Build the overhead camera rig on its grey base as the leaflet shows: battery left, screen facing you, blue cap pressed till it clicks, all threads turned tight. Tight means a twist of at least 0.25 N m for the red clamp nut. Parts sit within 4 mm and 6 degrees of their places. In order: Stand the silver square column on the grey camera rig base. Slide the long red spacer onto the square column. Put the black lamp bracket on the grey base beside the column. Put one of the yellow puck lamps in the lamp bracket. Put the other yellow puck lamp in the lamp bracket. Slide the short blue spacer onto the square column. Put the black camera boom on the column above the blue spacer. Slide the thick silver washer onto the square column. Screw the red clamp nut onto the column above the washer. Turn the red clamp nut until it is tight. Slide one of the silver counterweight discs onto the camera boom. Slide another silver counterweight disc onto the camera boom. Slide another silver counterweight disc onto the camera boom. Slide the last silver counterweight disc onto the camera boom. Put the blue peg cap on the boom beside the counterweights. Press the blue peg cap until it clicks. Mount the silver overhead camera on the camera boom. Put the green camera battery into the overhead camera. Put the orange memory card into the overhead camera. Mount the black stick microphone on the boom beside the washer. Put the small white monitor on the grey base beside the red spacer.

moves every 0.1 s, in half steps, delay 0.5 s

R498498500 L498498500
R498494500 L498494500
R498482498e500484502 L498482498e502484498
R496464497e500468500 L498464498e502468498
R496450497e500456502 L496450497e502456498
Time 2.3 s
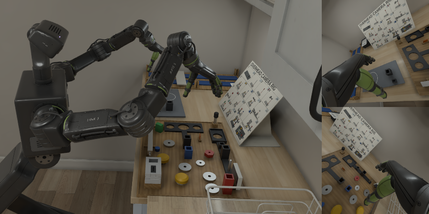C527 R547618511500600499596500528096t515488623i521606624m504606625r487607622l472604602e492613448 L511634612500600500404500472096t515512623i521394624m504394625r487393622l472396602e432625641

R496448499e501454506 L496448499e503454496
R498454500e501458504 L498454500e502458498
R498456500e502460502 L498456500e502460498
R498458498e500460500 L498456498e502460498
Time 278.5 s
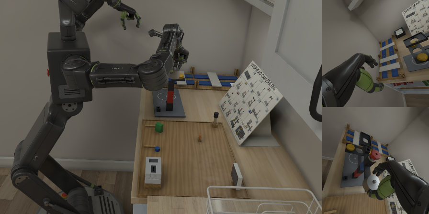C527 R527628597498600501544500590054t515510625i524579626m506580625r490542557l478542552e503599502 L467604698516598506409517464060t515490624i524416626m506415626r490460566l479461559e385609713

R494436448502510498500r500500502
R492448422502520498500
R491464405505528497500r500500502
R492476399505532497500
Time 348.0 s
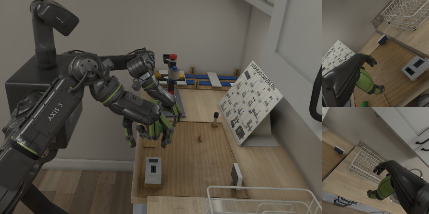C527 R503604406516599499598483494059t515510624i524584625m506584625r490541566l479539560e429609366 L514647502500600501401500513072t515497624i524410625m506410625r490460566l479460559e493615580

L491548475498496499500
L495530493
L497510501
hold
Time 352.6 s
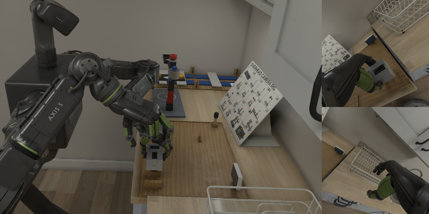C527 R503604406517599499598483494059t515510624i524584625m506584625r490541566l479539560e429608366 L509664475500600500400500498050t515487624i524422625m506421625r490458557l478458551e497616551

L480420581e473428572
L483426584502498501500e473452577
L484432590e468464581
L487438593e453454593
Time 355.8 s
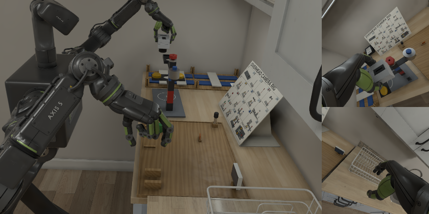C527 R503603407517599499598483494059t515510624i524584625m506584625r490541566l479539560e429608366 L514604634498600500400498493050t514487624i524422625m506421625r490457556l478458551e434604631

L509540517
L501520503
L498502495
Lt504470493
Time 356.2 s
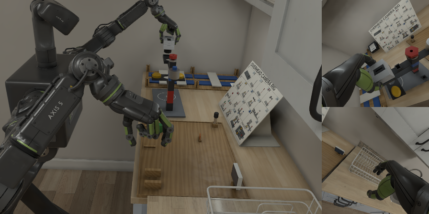C527 R503603407517599499598483494059t515510624i524584625m506584625r490541566l479539560e429608366 L520612654498600500400498493050t513487624i524422625m506421625r490457556l478458551e440604630

hold
hold
hold
L497494496
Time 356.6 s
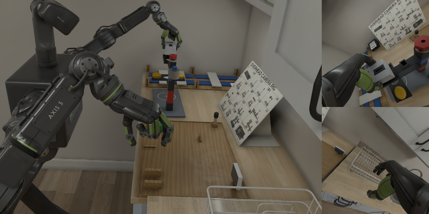C527 R503603407517599499598483494059t515510624i524584625m506584625r490541566l479539560e429608366 L522620658498600501400498493050t513487624i524422625m506421625r490457556l478458551e440606630

L497494494
hold
hold
hold
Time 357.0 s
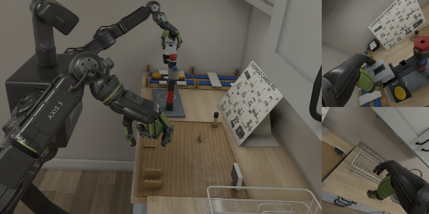C527 R503603407517599499598483494059t515510624i524584625m506584625r490541566l479539560e429608366 L523620658499600501400499493050t515487624i524422625m506421625r490457556l478458551e440606630

hold
L498496499499498497500
L497500498500498496500
L497504498
L497504496
L497506496
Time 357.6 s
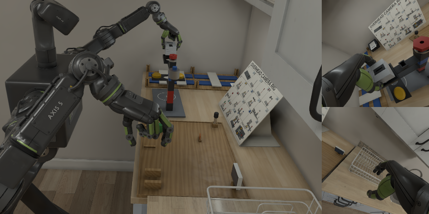C527 R503603407517599499598483494059t515510624i524584625m506584625r490541566l479539560e429608366 L523620657499600501400499493050t515487624i524422625m506421625r490457556l478458551e440606630

L497506498
L498506499
L498506499
L497506498
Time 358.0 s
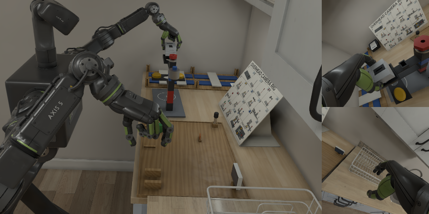C527 R503603407517599499598483494059t515510624i524584625m506584625r490541566l479539560e429608366 L523621657500600501400501492050t515487624i524422625m506421625r490457556l478458551e438607631

L497506498
L497506496
L497506496
L497506496
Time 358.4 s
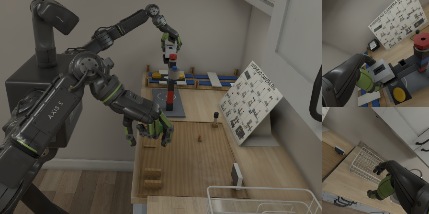C527 R503603407517599499598483494059t515510624i524584625m506584625r490541566l479539560e429608366 L523624657500600501400500492050t515487624i524422625m506421625r490457556l478458551e437608631

L497506498
L497506498
L498506499
L497506501496500500500
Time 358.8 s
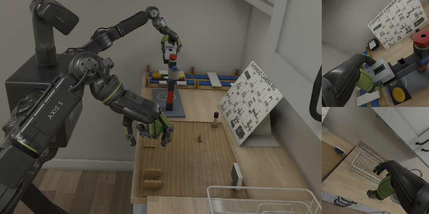C527 R503603407517599499598483494059t515510624i524584625m506584625r490541566l479539560e429608366 L523626657500600501400500492050t515487624i524422625m506421625r490457556l478458551e436609632

L497506501494500499500
L497506501494500499500
L497504501
L498504499
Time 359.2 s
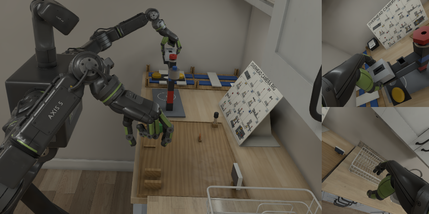C527 R503603407517599499598483494059t515510624i524584625m506584625r490541566l479539560e429608366 L523628658500600501400500492050t515487624i524422625m506421625r490457556l478458551e435610632

hold
L497494498
hold
L499496497
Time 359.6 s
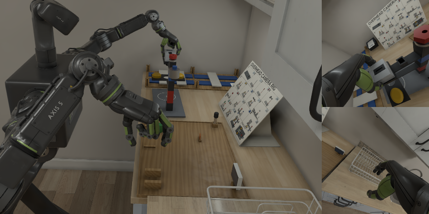C527 R503603407517599499598483494059t515510624i524584625m506584625r490541566l479539560e429608366 L523631658501600497400501492050t515487624i524422625m506421625r490457556l478458551e435610632

hold
hold
hold
L497498498t501477496i499512498m500510498
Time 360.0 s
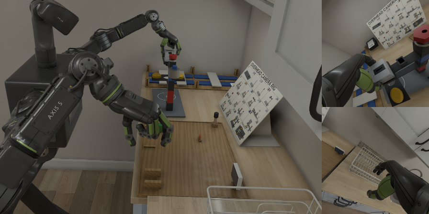C527 R503603407517599499598483494059t515510624i524584625m506584625r490541566l479539560e429608366 L523631658501600497400500492050t515487624i524422625m506422625r490457556l478458551e435610632

Lt500492500i500504500m500504500
Lt500501500i500499500m500499500
Lt500503500i500497500m500497500
Lt500504500i500495500m500495500
Lt501507500i500491500m500491500r500502503l500501504
Lt501505500i500495500m500495500l500501503
Lt500502500r500502507l501502505
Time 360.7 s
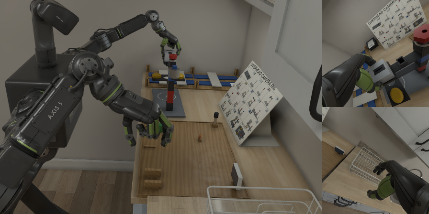C527 R503603407517599499598483494059t515510624i524584625m506584625r490541566l479539560e429608366 L523631658501600497400501492052t514488624i524421625m506421626r490457556l478458551e435610632

L498492499t500499500r500500504l500500503
L498470499r500500503l500500503
L494446494r500500502l500500502
L469446482500498500500r500500502
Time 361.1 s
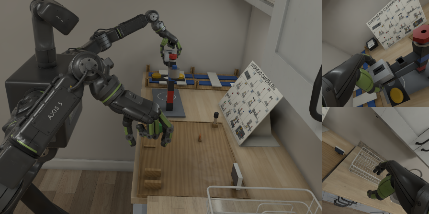C527 R503603407517599499598483494059t515510624i524584625m506584625r490541566l479539560e429608366 L523631658501600497400501492067t515495624i524413626m506413626r490458558l478459553e435610632

L441462467500494500500t500494500i500506500m500506500r500501503l501501502
L424488451502488501500t500488500i500512500m500512500
L421512437500484500500t500488500i500512500m500512500
L428528425500482500500t500491500i500505500m500505500
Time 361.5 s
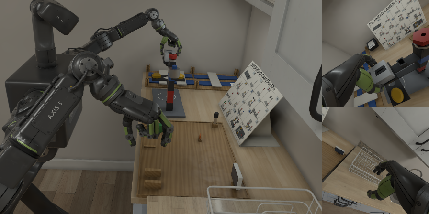C527 R503603407517599499598483494059t515510624i524584625m506584625r490541566l479539560e429608366 L523627658501600497400501492066t515494624i524413625m506413625r490459563l478460557e436610632

L439536417499480502500t500497500i500504500m500504500
L451538411499478502500t500497500
L463538406499476502500t500496499i500504499m500504499r500500499
L474540403499476502500t500500499i500501500m500501500r500499500e478506499
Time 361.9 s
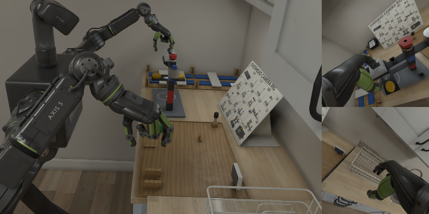C527 R503603407517599499598483494059t515510624i524584625m506584625r490541566l479539560e429608366 L510621650501600498401501486049t515486625i524422626m506421626r490460566l479461559e426610633

L481540402499476502500t500501500e499504502
L493540402499474502500t500501500r500500501e527498506
L503538401498474499500t500500501e552494506
L512540401500474500500
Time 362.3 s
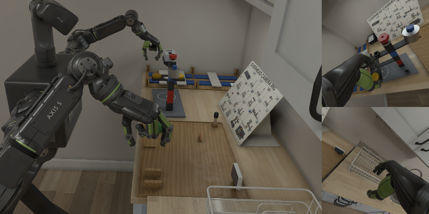C527 R503603407517599499598483494059t515510624i524584625m506584625r490541566l479539560e429608366 L497630630501600499405501468036t515479624i524428625m506428625r490460566l479461559e405613633

L517540404499474502500
L523540405499474502500
L530542407500474500500
L535544409500476500500
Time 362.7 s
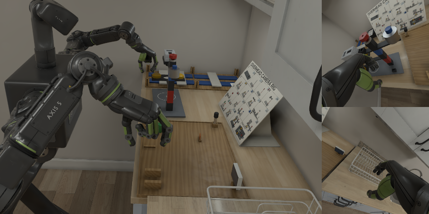C527 R503603407517599499598483494059t515510624i524584625m506584625r490541566l479539560e429608366 L495638611501600499412500453036t515479624i524428625m506428626r490460566l479461559e407614633

L537548413499478502500e634512454
L539554419499480502500e621510444
L538558425500480500500e606502442
L532564440500484500500e582494448
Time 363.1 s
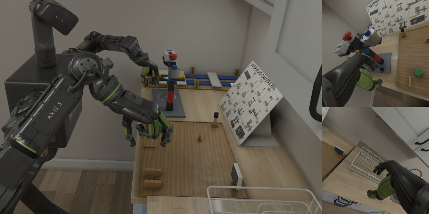C527 R503603407517599499598483494059t515510624i524584625m506584625r490541566l479539560e429608366 L500648588501600499424500435036t515479625i524428626m506428626r490460566l479461559e435613632

L526566457498488499500e558492457
L514560478498494499500e534498473
L504550493
L498528499
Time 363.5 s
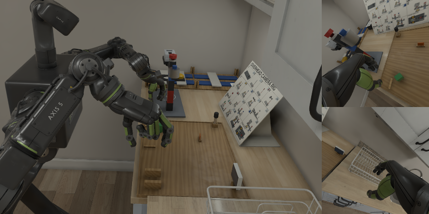C527 R504604407517599499598483494059t515510624i524584625m506584625r490541566l479539560e429608366 L508659571500600499434500425036t515479625i524428626m506428626r490460566l479461559e457615624

hold
hold
hold
hold
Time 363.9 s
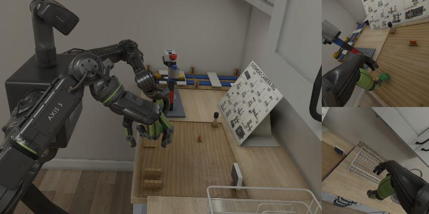C527 R504604406516599499598483494059t515510624i524584625m506584625r490541566l479539560e429608366 L513673563500600500440500420036t515479625i524428626m506428626r490460566l479461559e470614614

hold
L497500505
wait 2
L499498502
hold
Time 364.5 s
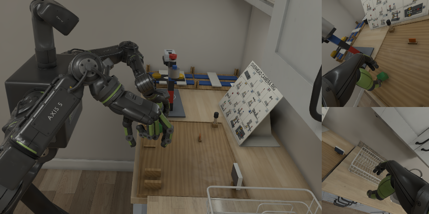C527 R503604407517599499598483494059t515510624i524584625m506584625r490541566l479539560e429608366 L513675563500600499440500420036t515479625i524428626m506428626r490460566l479461559e471616613

L499500502
L498510503503498499500
L495522504503496499500
L496528503502496501500
L498530503
L498528503
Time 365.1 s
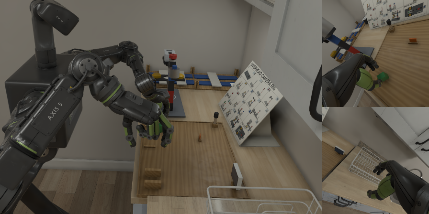C527 R503604407517599499598483494059t515510624i524584625m506584625r490541566l479539560e429608366 L513675564500600499439499420036t515479625i524428626m506428626r490460566l479461559e470616614

L497522501
L497510501
L497502501
hold
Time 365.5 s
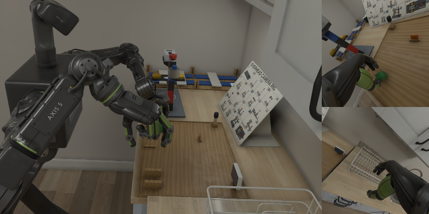C527 R503604407517599499598483494059t515510624i524584625m506584625r490541566l479539560e429608366 L513680564500600501441501419036t515479625i524428626m506428626r490460566l479461559e471618613

Lt500494500i500505500m500505500
hold
Lt500494500i500506500m500506500
Lt500494500i500506500m500506500
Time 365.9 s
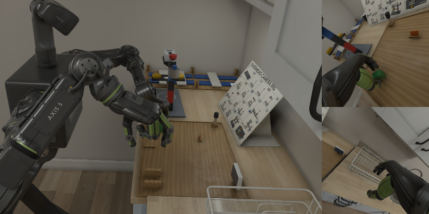C527 R503604407517599499598483494059t515510624i524584625m506584625r490541566l479539560e429608366 L513684564500600501441501419036t515479625i524428626m506428626r490460566l479461559e471621613

Lt500495500i500506500m500506500
Lt500495500i500506500m500506500
Lt500499500m500501500
Lt501491497i499504498m500504498r500500499
Lt502481494i499507497m500507496r500500497l500500498
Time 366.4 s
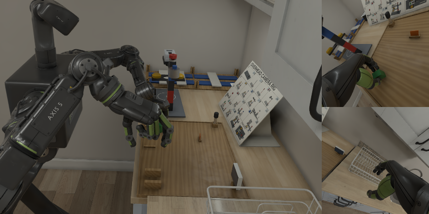C527 R503604407517599499598483494059t515510624i524584625m506584625r490541566l479539560e429608366 L513684564500600501441501419024t515473625i524434626m506434626r490460566l479461559e471621613

Lt502475491i498510496m500510495l501500497
L499494502i498511496r500500497
L499482502i498512496m499511495r500500497l501499497
L499468502r500500497
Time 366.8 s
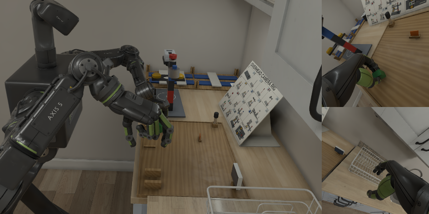C527 R503604407517599499598483494059t515510624i524584625m506584625r490541566l479539560e429608366 L513684564500600501441501419017t515471625i524439626m506438626r490460566l479461559e471621613

L497458501r500500497l500500498e500478500
L497456501r500500497l500500498e500476500
L499462502e499482502
L498476503r500499497l500499498e499488502
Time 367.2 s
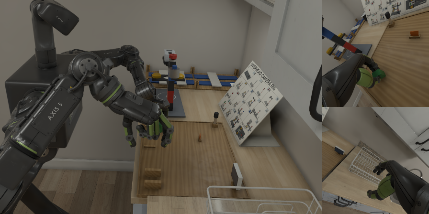C527 R503604407517599499598483494059t515510624i524584625m506584625r490541566l479539560e429608366 L513684564500600501441501419014t515468624i524439625m507438625r490460563l479461556e471621613

hold
L497494501
L497498501r499499499l500499499
hold
